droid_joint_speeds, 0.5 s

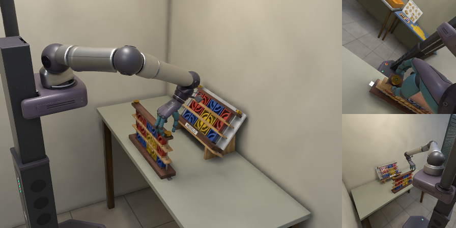R joints 64 80 62 79 114 -101 11, 413 -273 228, 0 1 -100, -100 6 0, 43, tips 15 18 124, 24 75 125, 6 76 125, -10 40 66, -22 39 59. Torso joints 888. Base. Camera -317 -1326 960, 51 73 -45, 83 -56 4

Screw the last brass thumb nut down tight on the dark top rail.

[0.11, -0.26, -0.13, 0.81, -0.97, 0.51, -1.13, 0.69, 0.000, 0.018, 0.000, 0.000, -0.018, 0.000, 0.000, -0.016, 0.000, 0.000, 0.000, 0.000, 0.000, 0.000, 0.000, 0.001, 0.000, 0.000, 0.000]
